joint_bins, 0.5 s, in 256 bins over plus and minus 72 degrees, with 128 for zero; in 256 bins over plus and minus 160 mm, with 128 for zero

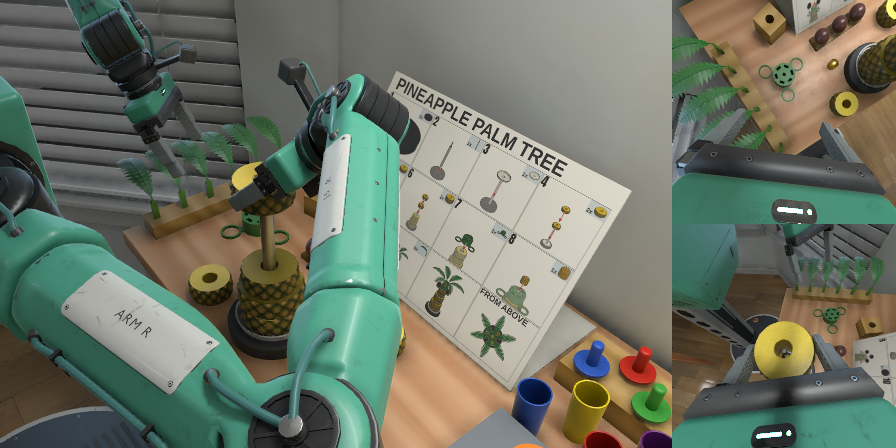R joints 102 83 -89 127 -40 76 -62, 373 -256 261, -19 71 -68, 96 26 0, 82. L joints 116 31 -110 137 79 -58 -115, 411 31 164, 28 -28 -92, -71 -71 0, 110. Torso joints 567. Camera -1 -835 727, 52 60 -61, 76 -65 0

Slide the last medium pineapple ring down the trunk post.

112 130 120 130 116 116 115 186 128 128 128 128 128 128 128 255 128
